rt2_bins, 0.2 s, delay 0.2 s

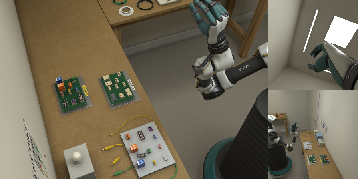R 401 -341 593, 21 -82 53, 9 55 83, 30, tips 15 24 124, 23 69 125, 6 69 125, -10 40 66, -21 39 59. Base. Camera 953 172 1140, -33 -51 -80, -84 55 -1

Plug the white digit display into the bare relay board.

0 141 110 113 155 134 146 174 128 128 128 128 128 128 128 128 128 128 128 128 128 128 128 128 128 128
